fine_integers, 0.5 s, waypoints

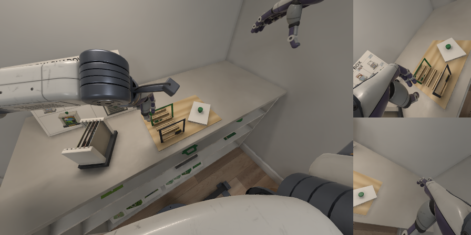R 480 -440 346, 0 0 -100, 100 0 0, 96, tips 15 -37 106, 21 130 107, 4 130 108, -12 131 104, -31 125 84. L 419 -4 174, 2 -2 -100, -96 26 -2, 21, tips 15 -29 124, 24 -65 125, 6 -65 125, -10 -40 66, -22 -39 60. Base. Camera 126 -21 470, 64 -18 -75, -26 -96 0
47958,-44005,34574,22228,22165,-8,9600,1526,-3661,10626,2116,12984,10712,392,13045,10766,-1241,13060,10432,-3056,12470,8375,41854,-421,17423,19060,-24941,444,2058,1476,-2906,12394,2387,-6472,12532,582,-6455,12499,-1008,-3996,6590,-2160,-3933,5972,0,0,0

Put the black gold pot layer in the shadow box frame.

47960,-44000,34607,22231,22169,15,9600,1540,-3674,10646,2109,12929,10674,406,13092,10749,-1266,13094,10437,-3019,12446,8398,41175,-8059,14261,24718,-19392,31,2080,1465,-2952,12400,2322,-6381,12552,606,-6424,12438,-1023,-4007,6554,-2135,-3934,5985,2,-18,-1
